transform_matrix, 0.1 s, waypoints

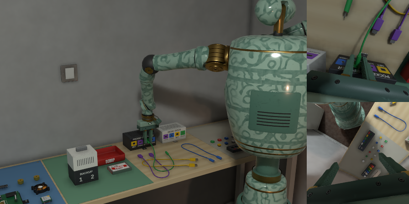R 344 55 366, 0 0 -100, 0 100 0, 110. L 237 617 47, 1 1 -100, -70 71 0, 20. Base. Camera -1538 71 812, 92 27 -28, 27 -96 -1
right matrix: -1.000 0.000 0.000 0.344 0.000 1.000 0.000 0.055 0.000 0.000 -1.000 0.366; gripper: 0.110
left matrix: -0.712 -0.703 0.009 0.237 -0.702 0.712 0.013 0.617 -0.016 0.003 -1.000 0.047; gripper: 0.020
base: 0.000 0.000 0.000

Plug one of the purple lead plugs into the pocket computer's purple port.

right matrix: -1.000 0.000 0.001 0.344 0.000 1.000 0.000 0.055 -0.001 0.000 -1.000 0.366
left matrix: -0.717 -0.697 0.017 0.235 -0.697 0.717 0.003 0.615 -0.015 -0.010 -1.000 0.059
